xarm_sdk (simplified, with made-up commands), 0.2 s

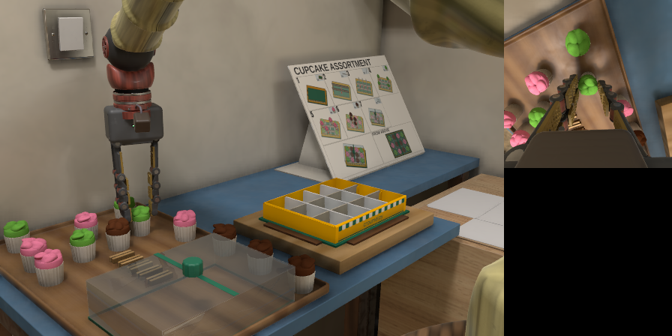R 649 -542 58, 0 1 -100, -71 -71 0, 33. Camera 125 243 393, 35 -89 -28, -93 -36 0
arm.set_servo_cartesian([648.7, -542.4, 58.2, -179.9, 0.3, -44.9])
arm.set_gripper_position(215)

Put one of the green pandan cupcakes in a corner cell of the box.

arm.set_servo_cartesian([648.7, -542.3, 61.8, -179.8, 0.3, -44.9])
arm.set_gripper_position(193)
